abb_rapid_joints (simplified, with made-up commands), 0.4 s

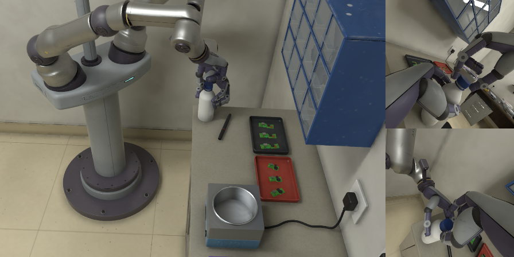R joints -32 60 33 12 75 -54, 580 106 153, 1 -1 -100, 12 99 -1, 18, tips 17 23 137, 25 79 138, 5 36 98, -11 31 88. L joints -1 35 131 -31 -56 70, 581 102 93, 31 -92 -25, -95 -32 -1, 45, tips 17 -20 137, 25 -80 138, 6 -84 137, -15 -83 133. Camera 1283 -655 952, -51 50 -70, 67 74 5
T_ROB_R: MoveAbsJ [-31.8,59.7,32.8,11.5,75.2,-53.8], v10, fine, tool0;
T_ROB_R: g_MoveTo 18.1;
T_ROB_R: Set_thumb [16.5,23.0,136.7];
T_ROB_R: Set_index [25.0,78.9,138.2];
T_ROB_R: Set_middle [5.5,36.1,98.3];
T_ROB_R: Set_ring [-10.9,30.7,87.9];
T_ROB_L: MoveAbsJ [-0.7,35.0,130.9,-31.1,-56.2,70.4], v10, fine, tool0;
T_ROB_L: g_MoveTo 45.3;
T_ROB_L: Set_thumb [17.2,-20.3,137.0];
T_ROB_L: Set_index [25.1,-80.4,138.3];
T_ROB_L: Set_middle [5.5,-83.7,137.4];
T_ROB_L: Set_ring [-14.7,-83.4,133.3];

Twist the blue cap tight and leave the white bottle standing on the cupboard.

T_ROB_R: MoveAbsJ [-31.7,59.1,34.7,11.3,73.6,-53.4], v20, fine, tool0;
T_ROB_R: g_MoveTo 7.4;
T_ROB_R: Set_thumb [16.6,30.4,136.7];
T_ROB_R: Set_index [24.6,70.3,138.2];
T_ROB_R: Set_middle [5.5,36.0,97.8];
T_ROB_R: Set_ring [-10.9,30.7,87.8];
T_ROB_L: MoveAbsJ [-0.5,35.4,131.0,-31.1,-56.3,70.3], v10, fine, tool0;
T_ROB_L: g_MoveTo 30.7;
T_ROB_L: Set_thumb [14.8,-48.2,130.0];
T_ROB_L: Set_index [25.1,-63.4,134.5];
T_ROB_L: Set_middle [5.5,-77.8,135.6];
T_ROB_L: Set_ring [-15.7,-80.6,133.4];
